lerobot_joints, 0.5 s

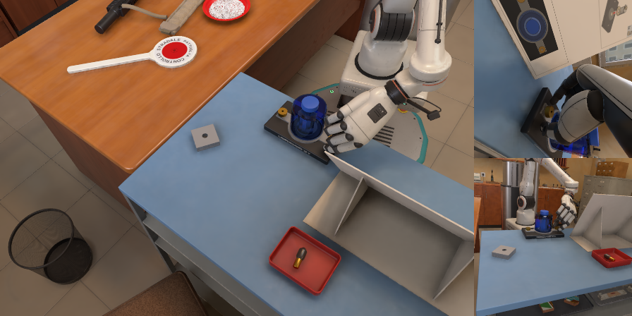R joints -16 -1 123 -79 63 38, 547 -54 47, -13 -57 -81, 97 -25 2, 25, tips 21 34 176, 22 100 178, 9 61 105, -14 57 93, -30 56 84. Torso joints 311. Base. Camera 1239 -5 926, -50 -26 -82, -39 92 -5
{"j1.pos": -15.8, "j2.pos": -0.8, "j3.pos": 123.0, "j4.pos": -79.1, "j5.pos": 63.2, "j6.pos": 38.1, "grip.pos": 19, "thumb_x.pos": 21.1, "thumb_y.pos": 33.9, "thumb_z.pos": 176.5, "index_x.pos": 21.9, "index_y.pos": 99.9, "index_z.pos": 177.8, "middle_x.pos": 8.7, "middle_y.pos": 61.4, "middle_z.pos": 104.7, "ring_x.pos": -13.9, "ring_y.pos": 57.2, "ring_z.pos": 93.5, "little_x.pos": -30.2, "little_y.pos": 55.9, "little_z.pos": 83.9, "t1.pos": 310.8, "forward.pos": 0.0, "left.pos": 0.0, "turn_left.pos": 0.0}

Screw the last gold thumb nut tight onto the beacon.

{"j1.pos": -12.1, "j2.pos": -9.2, "j3.pos": 131.8, "j4.pos": -77.7, "j5.pos": 43.8, "j6.pos": 34.2, "grip.pos": 19, "thumb_x.pos": 21.2, "thumb_y.pos": 34.0, "thumb_z.pos": 176.5, "index_x.pos": 21.7, "index_y.pos": 99.2, "index_z.pos": 177.7, "middle_x.pos": 8.6, "middle_y.pos": 61.6, "middle_z.pos": 105.3, "ring_x.pos": -13.9, "ring_y.pos": 57.2, "ring_z.pos": 93.9, "little_x.pos": -30.3, "little_y.pos": 55.2, "little_z.pos": 84.2, "t1.pos": 310.8, "forward.pos": 0.0, "left.pos": 0.0, "turn_left.pos": 0.0}
